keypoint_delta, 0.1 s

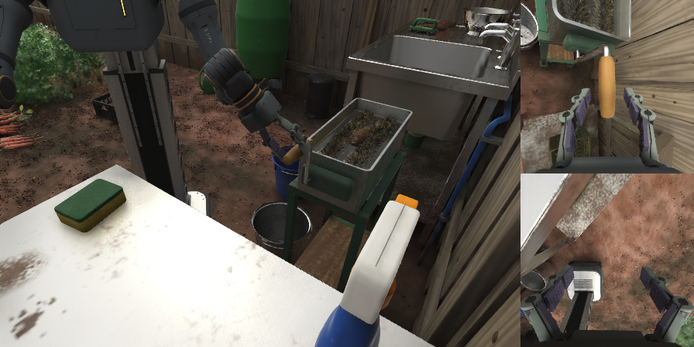R -574 408 343, 0 100 0, -99 0 -16, 106. L 78 366 582, 64 76 -7, 66 -59 -46, 58. Camera 1280, 1 60 80, 100 -1 0

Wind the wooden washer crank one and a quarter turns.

R500500500 L503502499499502500498501500
